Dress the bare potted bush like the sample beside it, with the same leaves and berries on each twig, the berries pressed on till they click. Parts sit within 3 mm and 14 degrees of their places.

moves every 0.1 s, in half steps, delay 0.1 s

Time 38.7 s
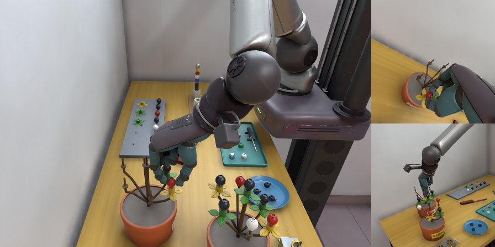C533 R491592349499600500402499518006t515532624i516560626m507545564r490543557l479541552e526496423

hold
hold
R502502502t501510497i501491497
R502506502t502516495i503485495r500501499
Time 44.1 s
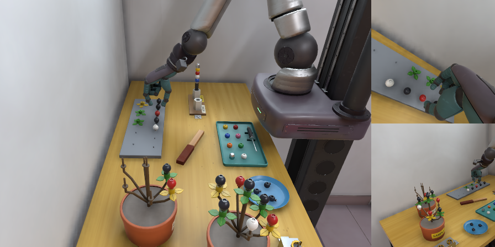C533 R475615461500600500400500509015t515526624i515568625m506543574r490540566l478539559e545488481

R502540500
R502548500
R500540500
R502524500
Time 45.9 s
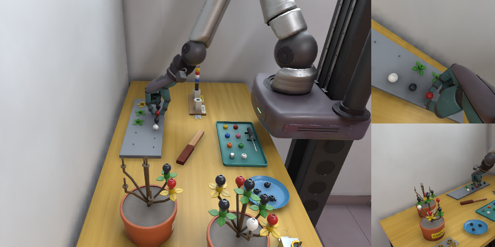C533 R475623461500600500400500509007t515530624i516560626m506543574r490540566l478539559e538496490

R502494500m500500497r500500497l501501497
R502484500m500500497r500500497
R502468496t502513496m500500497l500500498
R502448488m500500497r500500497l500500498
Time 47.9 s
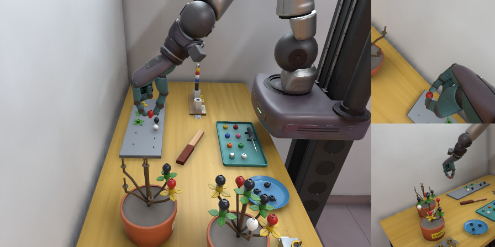C533 R476587399500600500403500474005t515532624i516558625m507545563r490543556l478542551e554479453

R504472370500480500500
R504478374500482500500
R505486382500486500500e435526466
R505502406498490500500
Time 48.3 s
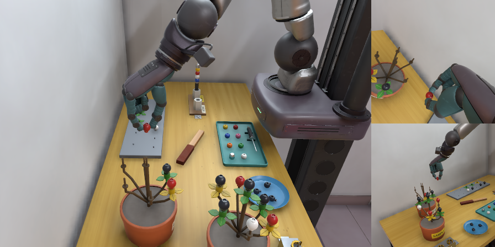C533 R476582376500600500407500463005t515532624i516558625m507545563r490543556l478542551e544482449

R504522442
R503532474
hold
R502510500
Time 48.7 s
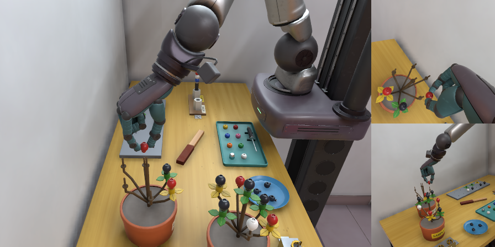C533 R476585364500600500409500459005t515532624i516558625m507545563r490543556l478542551e536485444

hold
hold
hold
R500500502502500496500
R498502502504498492500
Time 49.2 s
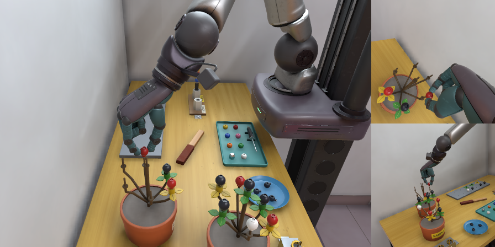C533 R476586363500600500409500459005t515532624i516558625m507545563r490543556l478542551e535486443

R498508502504498492500
R500514502
R502512502t501514496i502490497
hold
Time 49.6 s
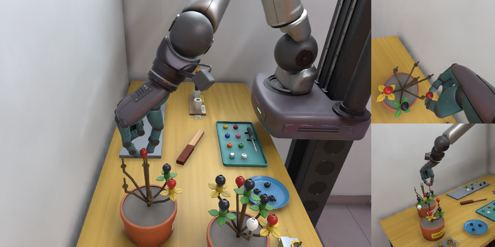C533 R476588364504600502409505458005t515532624i516558625m507545563r490543556l478542551e532487443

R502502502
hold
hold
R502502502t503521492i503479491r500500501
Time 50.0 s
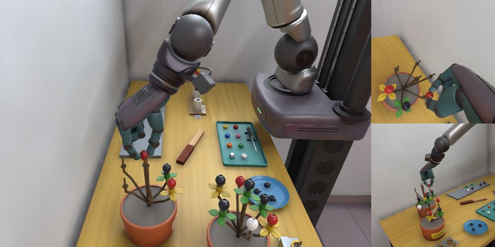C533 R476589363504600502409505458005t515532624i516559625m507545563r490543556l478542551e532487443

R502506502t505532485i506469484
R502510502t505533485
R502514502t505533484i506468483r500501499
R500516502t505533484
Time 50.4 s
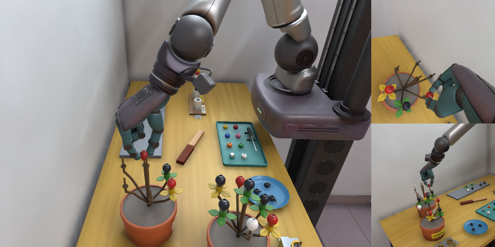C533 R476589363504600502409504458004t515533623i516558625m507545563r490542557l478542551e532488443

R500518502
hold
hold
hold
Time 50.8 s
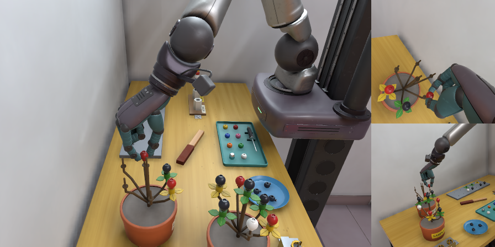C533 R476590363504600502409504458004t515532623i517557625m507545563r490543556l478542551e532488442

R502504502
R502492502
R502492502
R502492502t505533485i506468482
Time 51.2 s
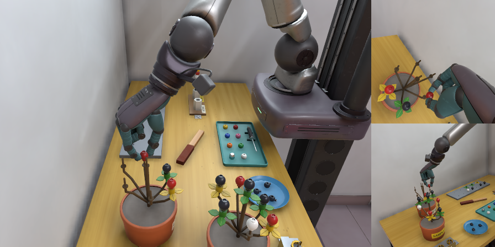C533 R476589363504600502409504458004t514533623i517558625m507545563r490543556l478542551e532488443

hold
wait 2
R500496504t502517494i503483493
R500494504t500499500i501500500
R502476504t500498500i500502500
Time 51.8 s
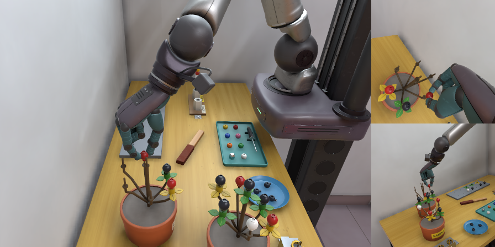C533 R476589363504600502409505458004t514532623i516558625m507545563r490543556l478542551e532487443

R502456510t500496500i499504500
R503454540t500494500i499507500m500500502r500499502l500499501
R502468576i499507500m500500504r500500504l501498505e547476549
R501494612500500502500t501497501m500499504r500499505l500499503e554476558
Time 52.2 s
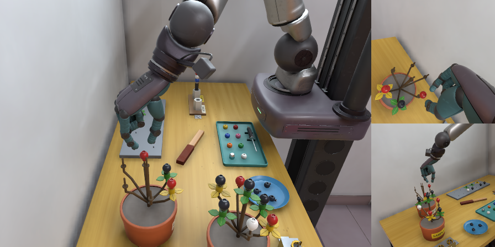C533 R476583367504600502409504458012t514527623i516564625m507545564r490543557l478542552e535486446

R502514628m500499507r500497504l500498505
R502528634498500502500i500501501m500500504r500497504l500499504
R502534634m500501504r500499504
R500538634498500502500m500500502
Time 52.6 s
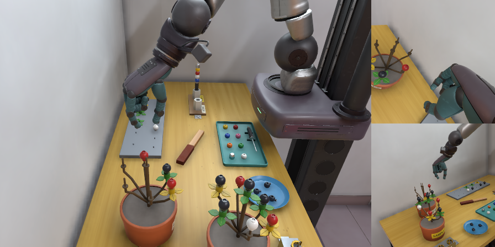C533 R476585388503600501409503458016t515525624i515568626m507544571r490540563l478539558e545482455

R500542634m499500502r500500502l501500501
R502548632500500502500m499500502
R502550630500502502500m500500502l500500501
R502556626
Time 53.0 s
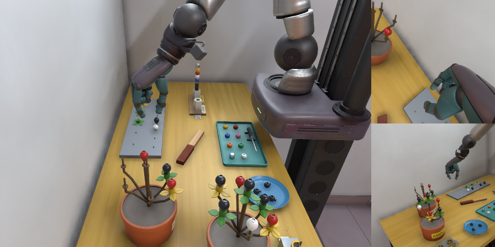C533 R475593411502600501409502458016t515525624i515568626m506544573r490540565l479539559e551480462

R500562622500500502500
R501568614500500502500
R501574600498500502500
R502574572
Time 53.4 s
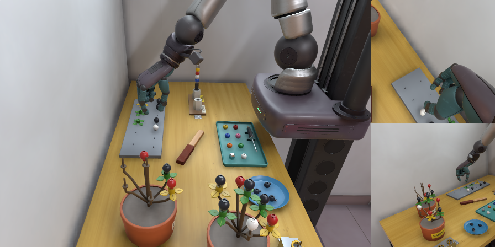C533 R475604431501600500409501458015t515525624i515567626m507544574r490540566l478539559e549483470

R503568544500500502500
R501546522e457508457
Re477502469
R502504504
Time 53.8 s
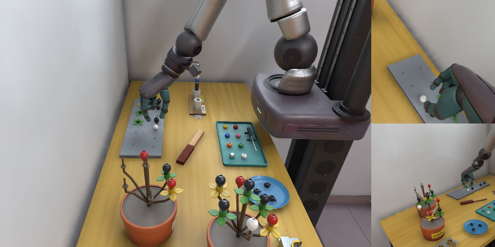C533 R475615439500600499409500458015t515525624i515567626m507544574r490540566l478539559e540486468

hold
hold
hold
R502520500
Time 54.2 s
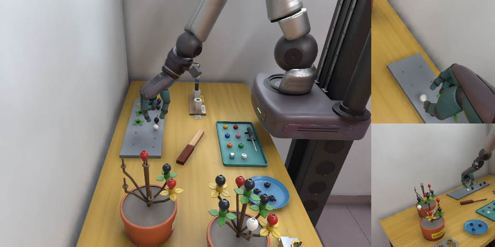C533 R475615439500600500409500458015t515525624i515567626m507544574r490540566l478539559e539486466

R502538500
R502546500
R500540502
R502524502
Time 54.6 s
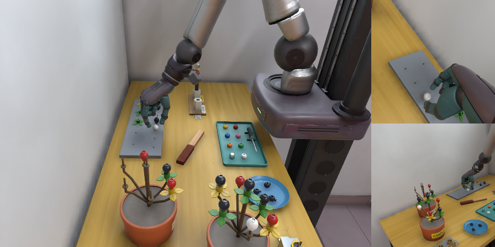C533 R475621439500600500409500458015t515525624i515567626m507544574r490540566l478539559e534488463

hold
hold
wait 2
Rt500505500i500493500
hold
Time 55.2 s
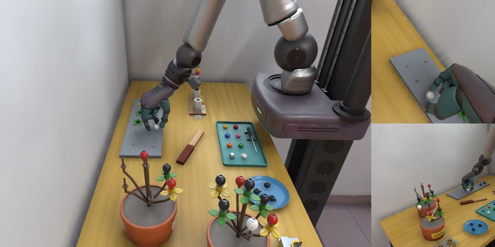C533 R475623439500600500409500458015t515525624i515567626m507544574r490540566l478539559e530489461

Rt500505500i500493499
Rt500505500i501493500
Rt500502500i501494500
Rt501504499i501495498
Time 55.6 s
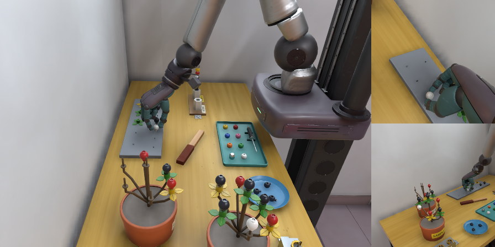C533 R475623439500600500409500458007t515530625i515560626m507544574r490540566l478539559e530489461

Rt501510497i501490496m500500497r500501498l501500498
Rt502515495i502486494r500500497
R502494500m500500497l501500497
R502484500t502515496i503485495m500500497r500500497
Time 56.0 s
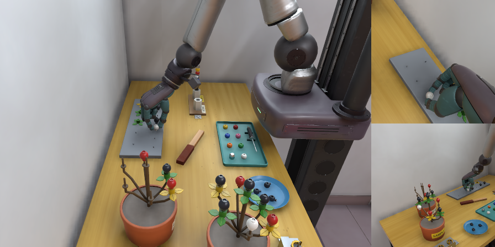C533 R475623439500600500409500458005t515531624i516559626m507544572r490540564l479539558e530489461

R502468498m500500497r500500497l500500498
R502448492m500500497r500500497l500500498
R503428474
R505414448500498500500t502515495m500500497r500500497l500501498
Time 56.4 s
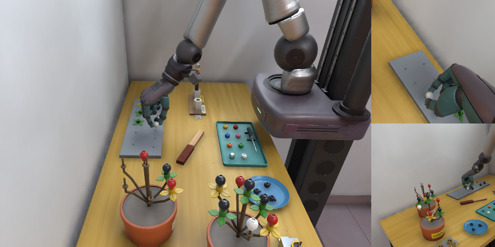C533 R475618439500600500409500458005t515532624i517558626m507544568r491540560l479540555e535487463

R508408424
R509410406m500500497r499501498l500501498
R509414396500498500500
R509420390500496500500m500501498r500501499l500501498
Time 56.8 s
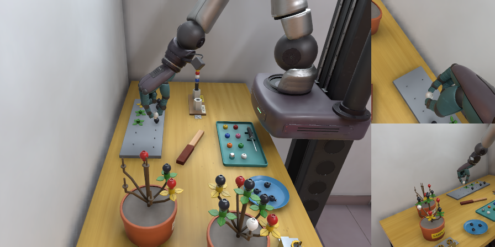C533 R476603427500600500409500458005t515532624i517558626m507544565r490540558l479541553e548482465

R511426386
R511430382498496500500t503515495m500501499r500501499e515494480
R511432380498496500500
R509434380498496500500
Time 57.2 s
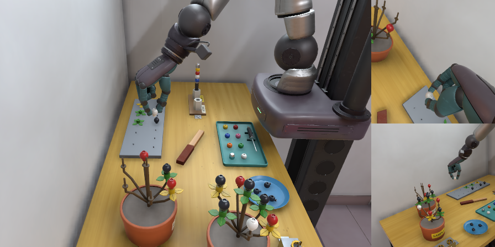C533 R477590408500600500410500456005t515532624i517558626m507545563r490541557l478542551e554479461

R510438378500496500500r500502499
R512444376500496500500
R512448374
R512452374498496500500
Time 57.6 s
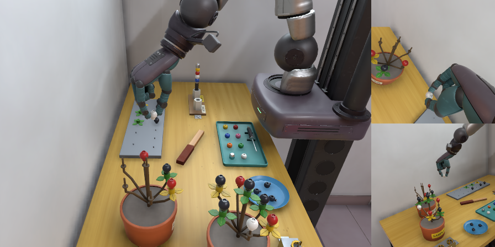C533 R479580387500600500411500454005t515532624i517558626m507545563r490543556l478542551e552479457

R510458372e439518460
R510466370498496500500e431524452
R510480368e426532440
R512496368
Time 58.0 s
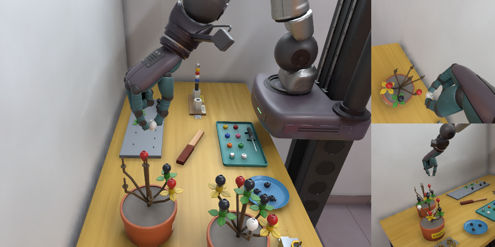C533 R480572364500600500412500452005t515532624i517558626m507545563r490543556l478542551e543482450

R511522384500498502500t504515496
R511550410
R508566444500498502500
R505566474
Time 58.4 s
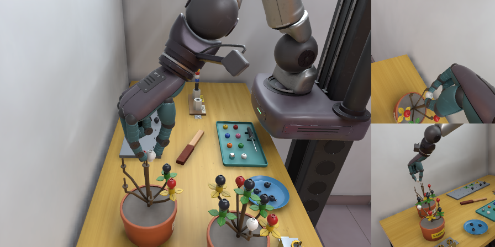C533 R482575344500600500413500451005t516532624i517558626m507545563r490543556l478542551e532489437

R502550492
R502528500
R502510502
hold
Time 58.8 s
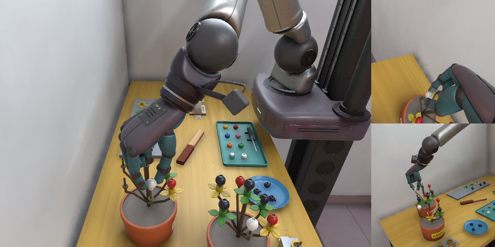C533 R482585340500600500413500451005t517532625i517558626m507545563r490543556l478542551e528492431

hold
hold
R496500502504500490500
R494502502509500480500
R494502502509500482500
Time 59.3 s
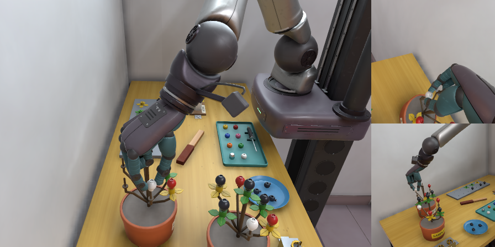C533 R482585340501600500413501451005t517532625i517558626m507545563r490543556l478542551e528492431

R498502502
R502506502502500496500
R502510502
R502510502
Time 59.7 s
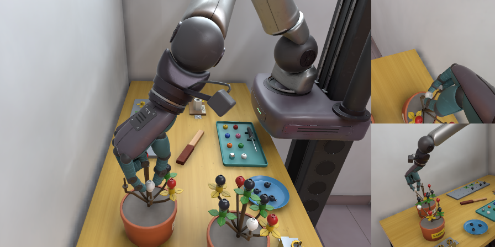C533 R481586340509600504413510451005t517532625i517558626m507545563r490543556l478542551e524495431

Re492506500
hold
hold
hold
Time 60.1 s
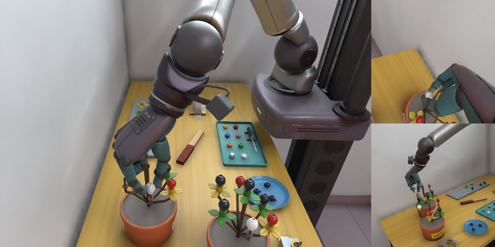C533 R481587340509599505413510451005t517532625i517558626m507545563r490543556l478542551e523496431

R502502502t502519494i502482493r499500501
R502506502t503529488i504472486m500499501l500500501
R502510502t504535483i506466481m500499500
R502514502t505537483i507465481
R502516502i507466481m500500499r500500499l500500499
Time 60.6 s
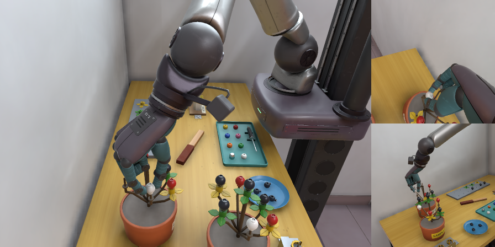C533 R481588340509599504414510451004t516532624i516557625m507545564r489543557l478542552e522496431

R502516504t505536483
R502516504
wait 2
R502504504
R502492504
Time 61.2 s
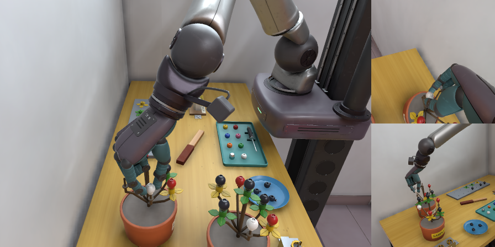C533 R481588340509600504414510451004t516532624i516557625m507545563r490543556l478542551e522496431

R502490504
hold
hold
hold
R502496502t501519493i503481492
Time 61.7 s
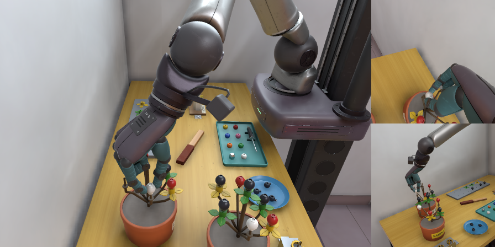C533 R481588340509599505414510451004t516532624i516557625m507545563r490543556l478542551e523496431

R502494502t500499500i500499500
R502478502t500498500i500502500
R500456506t500496500i499504500
R497436526500504502500t500494500i499508499m500500502r500499502l500499501
R493430552500508502500t500496500m500497504r501497503l501497503
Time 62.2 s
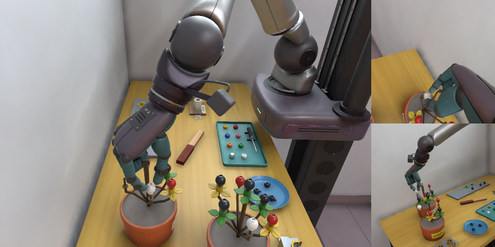C533 R481585340509599505413510451007t516530624i516559626m507545563r490543556l478542551e524495432

R488444584500512502500t500499500i500504500m500499507r500498506l501499504e540462561
R483468610500514502500m500500504r500499504l501499503e546464569
R478492625500516502500m500500503l501500505e550466567
R478508629500518504500m500500502r500501504e554468560
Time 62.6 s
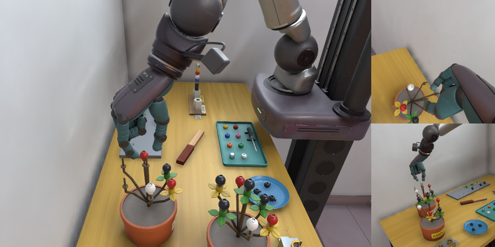C533 R479575352508600504411509456014t516526624i515567625m507543569r490540561l478540555e530489441

R478516627500518504500l500500504
R478522627500520504500m499500502r500500502l500500502
R478528627500520502500m499500502r500500502
R478532627500520502500m500500502r500499501
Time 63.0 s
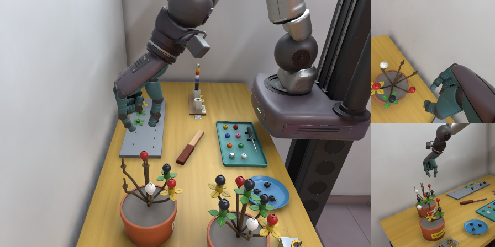C533 R475577374506600503406507466013t516527624i515567626m507543571r490541565l478539559e540483451

R478534627500520504500t499501500m500500502
R478536625500520504500
R480538625498520504500m500501502
R480542623498520504500e513498518
